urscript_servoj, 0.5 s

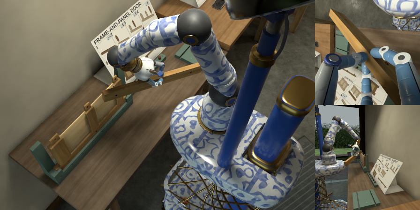R joints -58 19 -35 120 -18 75 -33, 357 9 268, -27 -59 -76, 32 69 -65, 12, tips 0 -8 141, 15 6 145, -16 6 145. Torso joints 579. Base. Camera -137 661 1242, 35 -45 -82, -79 -62 0
servoj([-1.0135, 0.3371, -0.6042, 2.0999, -0.3091, 1.3032, -0.5808])
rq_move(233)
set_thumb([0.000, -0.008, 0.141])
set_index([0.015, 0.006, 0.145])
set_middle([-0.016, 0.006, 0.145])
set_torso([0.579])
set_base([0.000, 0.000, 0.0000])

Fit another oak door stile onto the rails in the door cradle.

servoj([-0.9997, 0.3763, -0.6142, 1.8961, -0.0591, 1.6011, -0.3755])
rq_move(239)
set_thumb([0.000, -0.009, 0.142])
set_index([-0.015, 0.000, 0.126])
set_middle([0.015, 0.000, 0.126])
set_base([0.000, 0.000, 0.0001])
